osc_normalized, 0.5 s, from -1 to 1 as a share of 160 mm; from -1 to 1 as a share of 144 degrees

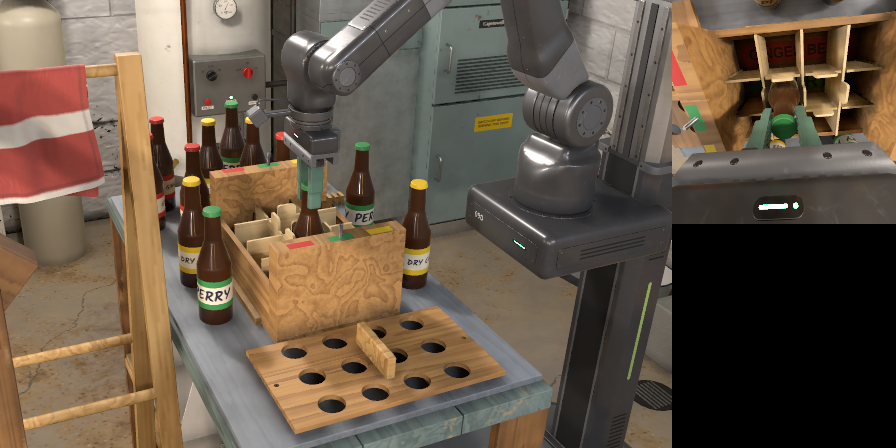R 556 -12 192, 0 0 -100, 0 -100 0, 29. Base. Camera 1050 1099 741, -39 -81 -44, -90 43 3

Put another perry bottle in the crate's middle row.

[0.002, 0.000, 0.037, 0.002, 0.000, 0.000, 0.13, 0.000, 0.000, 0.000]
